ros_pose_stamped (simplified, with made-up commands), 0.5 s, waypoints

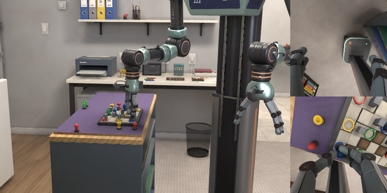R 309 -264 71, -2 -3 -100, -48 -88 4, 4, tips 0 -11 145, 12 9 147, -12 12 146. L 302 302 128, 0 0 -100, 0 -100 0, 126, tips 0 75 145, 12 -74 147, -12 -74 147. Base. Camera 1390 787 464, -73 -66 -21, -67 74 1
right_pose: {position: {x: 0.3088, y: -0.2637, z: 0.0713}, orientation: {x: 0.968, y: -0.249, z: -0.006, w: 0.018}}
right_gripper: {position: 0.0038}
right_thumb: {thumb_x: 0.0000, thumb_y: -0.0107, thumb_z: 0.1454}
right_index: {index_x: 0.0115, index_y: 0.0085, index_z: 0.1466}
right_middle: {middle_x: -0.0115, middle_y: 0.0119, middle_z: 0.1463}
left_pose: {position: {x: 0.3023, y: 0.3016, z: 0.1276}, orientation: {x: 1.000, y: 0.000, z: -0.001, w: 0.000}}
left_gripper: {position: 0.1261}
left_thumb: {thumb_x: 0.0000, thumb_y: 0.0751, thumb_z: 0.1454}
left_index: {index_x: 0.0115, index_y: -0.0741, index_z: 0.1465}
left_middle: {middle_x: -0.0115, middle_y: -0.0741, middle_z: 0.1465}
base: {forward: 0.0000, left: 0.0000, turn_left: 0.000}

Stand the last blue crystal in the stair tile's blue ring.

right_pose: {position: {x: 0.3095, y: -0.2635, z: 0.0651}, orientation: {x: 0.968, y: -0.249, z: -0.005, w: 0.017}}
right_gripper: {position: 0.0005}
right_thumb: {thumb_x: 0.0000, thumb_y: -0.0074, thumb_z: 0.1445}
right_index: {index_x: 0.0115, index_y: 0.0063, index_z: 0.1452}
right_middle: {middle_x: -0.0115, middle_y: 0.0082, middle_z: 0.1449}
left_pose: {position: {x: 0.3020, y: 0.3005, z: 0.1280}, orientation: {x: 1.000, y: 0.000, z: -0.001, w: -0.001}}
